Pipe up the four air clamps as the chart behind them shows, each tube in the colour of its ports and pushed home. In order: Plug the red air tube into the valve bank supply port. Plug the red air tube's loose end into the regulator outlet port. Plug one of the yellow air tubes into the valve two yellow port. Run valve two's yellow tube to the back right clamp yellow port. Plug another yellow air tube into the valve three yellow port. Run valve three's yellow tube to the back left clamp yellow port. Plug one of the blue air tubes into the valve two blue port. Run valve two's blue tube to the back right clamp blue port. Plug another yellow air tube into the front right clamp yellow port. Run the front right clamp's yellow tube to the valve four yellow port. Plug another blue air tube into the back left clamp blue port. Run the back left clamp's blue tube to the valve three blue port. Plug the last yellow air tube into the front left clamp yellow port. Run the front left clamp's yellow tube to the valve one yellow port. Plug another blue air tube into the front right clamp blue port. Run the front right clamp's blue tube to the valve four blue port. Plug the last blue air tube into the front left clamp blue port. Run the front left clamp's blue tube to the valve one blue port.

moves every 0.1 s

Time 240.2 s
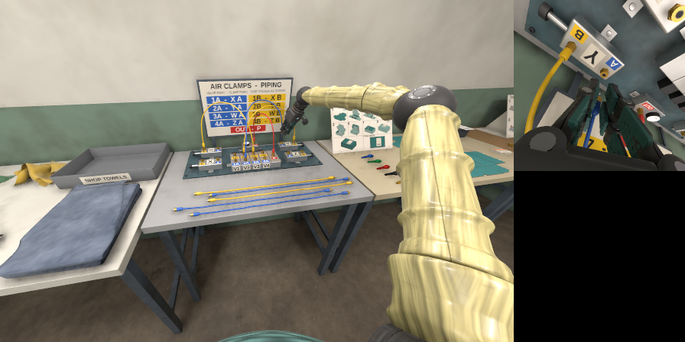C535 R539596495472588539419501441013e603533362 E482534

hold
hold
R500499499
hold
R500501499
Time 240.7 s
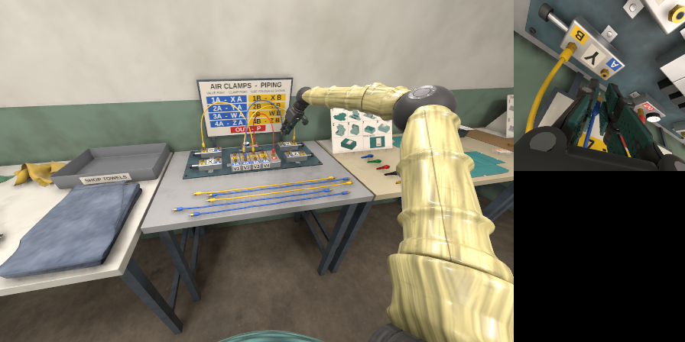C535 R540596495472588539419501441013e603534362 E482534

R498512498
R497523497501500499500
R497525497
R498518498501500499500
R499512498
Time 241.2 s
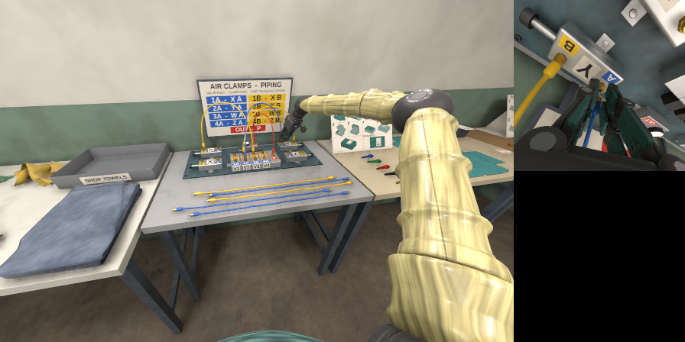C535 R539607494473587540419503441013e603535363 E482534

R499508499
R500506499
R500506499e502505501
R500506500
hold
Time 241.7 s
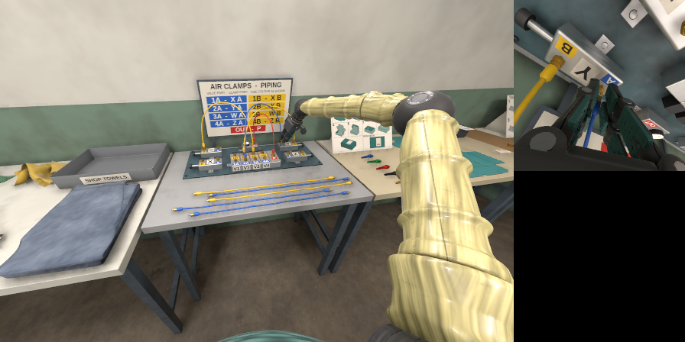C534 R539608494473587541419503441013e604537363 E482534

hold
R499501500
R499496500
R499495500
hold
hold
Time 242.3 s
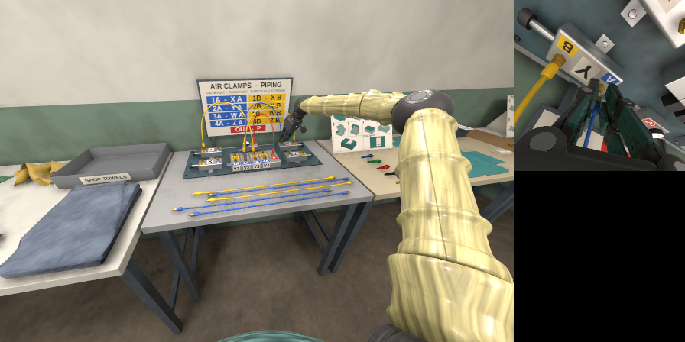C535 R539607494473588540419503441013e603536363 E482534

hold
R500500500499501502500
R500500500499501503500
R500503500
R499506499
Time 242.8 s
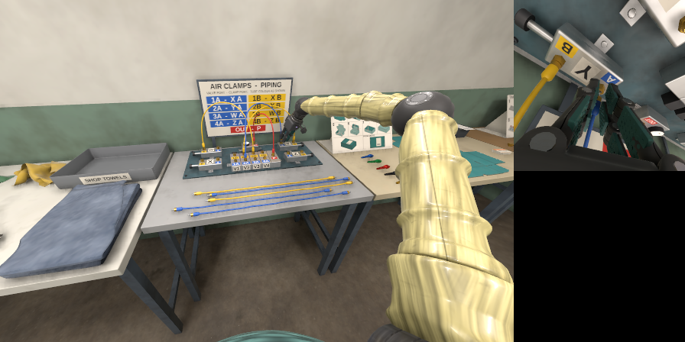C535 R539608494471587540419500442013e604537363 E482534

R499506499
R499506499
R499506499
hold
hold
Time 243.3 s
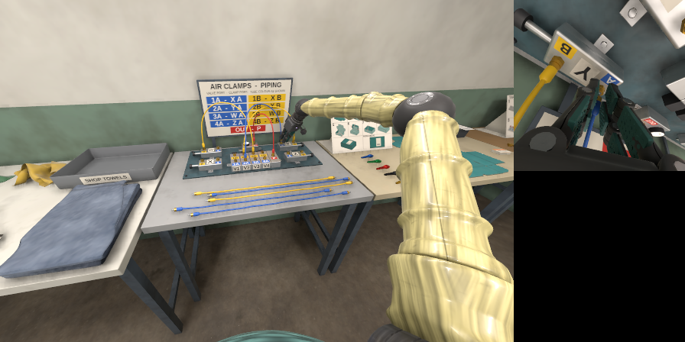C534 R539608495471586541419500442013e605537363 E482534

R499500500
R499496500
R499495499
R499495499500500500500
hold
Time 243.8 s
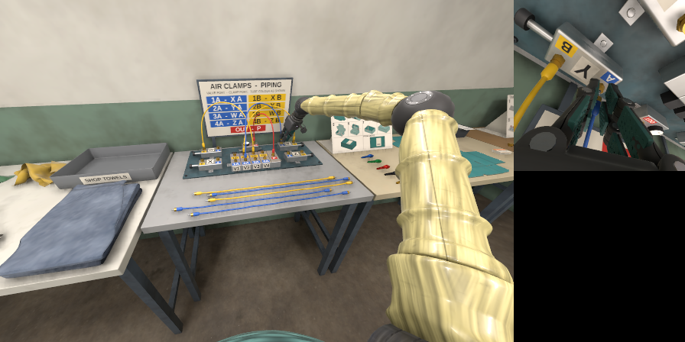C535 R539607494471587540419500442013e604537363 E482534

hold
R498501500
R498501500499499500500
R498503500
R499506500
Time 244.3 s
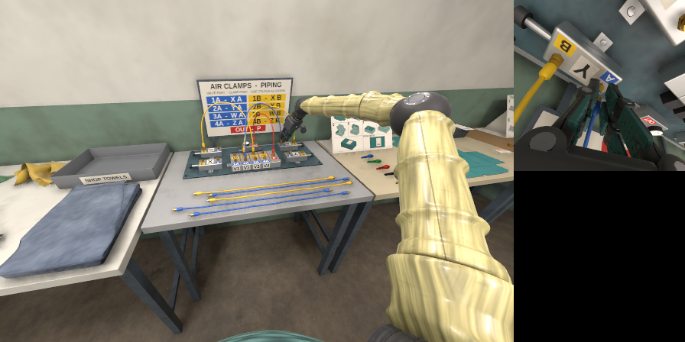C534 R538608495471587539419499441013e603537364 E482534

R500508499
R500509499
hold
hold
R499501500
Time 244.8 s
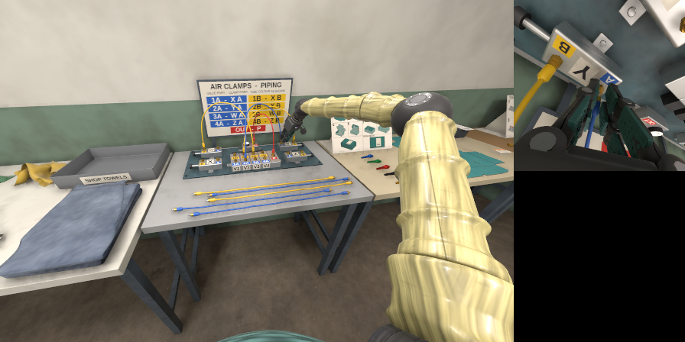C534 R538608495470587540419499441013e604538363 E482534

R499497500
R499496500
hold
hold
hold
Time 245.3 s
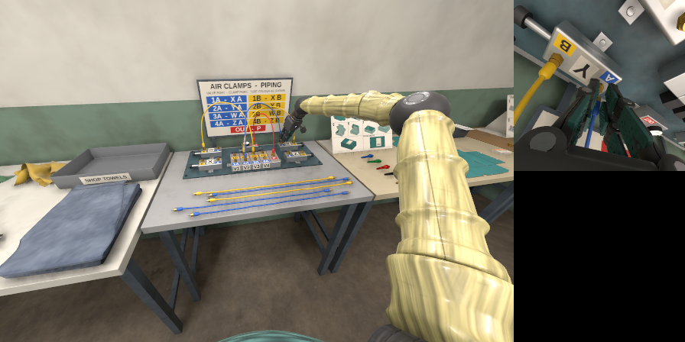C535 R538607494471588538419499441013e603537363 E482534

hold
R501501499504500505500
R502501498508500509500e529511490
R504501496509500510500
R503502497508500509500
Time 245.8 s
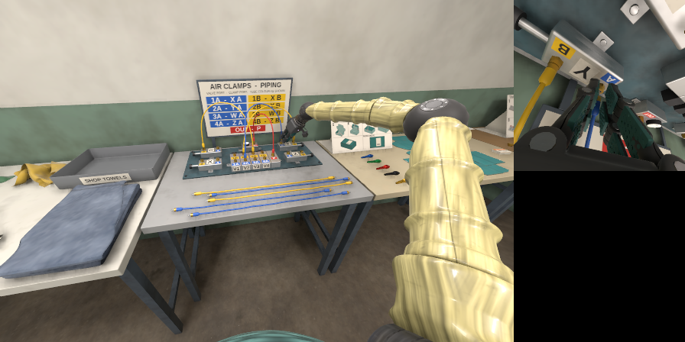C535 R539608494461579547420496441013e612540360 E482534

R500503498505500506500
R499505499
R499506500
R500506500
R500507499
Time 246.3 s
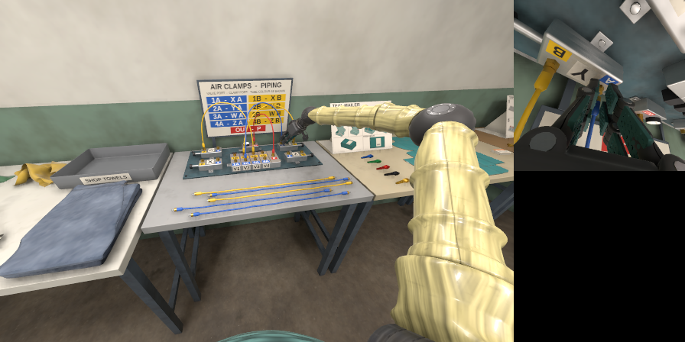C534 R540610494458576550420494441013e616543359 E482534

R500508500
R500507500
hold
hold
hold
hold
